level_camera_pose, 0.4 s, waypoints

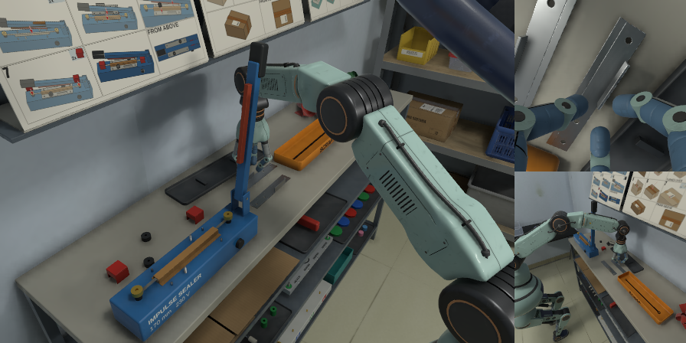R -4 602 911, 0 100 -1, -81 1 58, 25, tips 0 -20 146, 18 10 146, -18 10 146. Base. Camera 1489, 1 57 82, 100 -1 0
R499650478500600499419501558025t500500500i500500500m500500500 B500500500

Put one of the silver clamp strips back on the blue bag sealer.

R498658479500600499419501559025
